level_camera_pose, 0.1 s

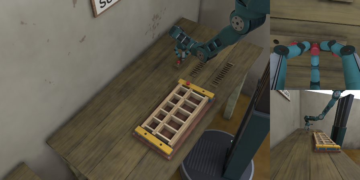R 226 1205 1277, 0 100 1, -90 0 -44, 26, tips 0 -21 153, 19 11 152, -18 10 152. Base. Camera 1260, -6 77 64, 100 7 0
R556801569500600501410500456026t500500500i500500500m500500500 B500500500

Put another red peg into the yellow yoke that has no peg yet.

R556801569500600501410500456018t500505500i496498500m504498500
